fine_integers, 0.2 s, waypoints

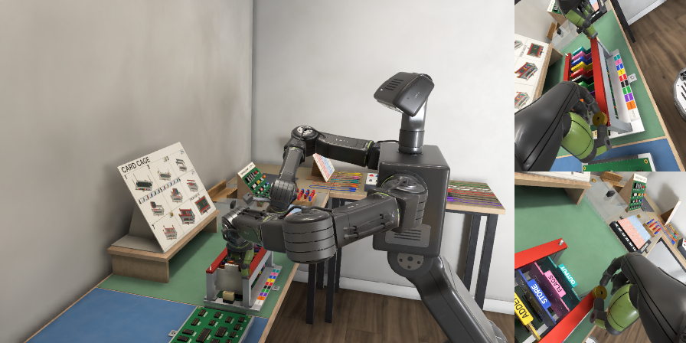R 425 -71 108, 0 1 -100, 39 -92 -1, 10, tips 15 29 107, 18 64 108, 7 45 62, -10 43 56, -22 42 51. L 430 183 103, 0 1 -100, -23 97 1, 9, tips 18 -31 107, 17 -64 108, 6 -45 63, -10 -43 56, -22 -42 50. Base. Camera 107 1260 702, 26 -93 -26, -96 -27 2
42455,-7073,10774,-30726,-6275,-22,1001,1532,2939,10710,1813,6411,10790,666,4471,6234,-995,4281,5583,-2199,4213,5100,42981,18330,10251,-3571,31191,156,870,1751,-3087,10687,1747,-6417,10843,648,-4496,6277,-991,-4300,5560,-2190,-4198,5049,0,0,0

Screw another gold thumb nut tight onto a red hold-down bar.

42455,-7073,10974,-30775,-6057,-77,0,1832,3939,10310,1913,5511,10390,666,4474,6225,-1025,4221,5609,-2164,4213,5090,43090,18380,10282,-3490,31171,92,0,1751,-3987,10287,1947,-5417,10343,650,-4505,6279,-1029,-4256,5585,-2090,-4030,5204,30,24,4
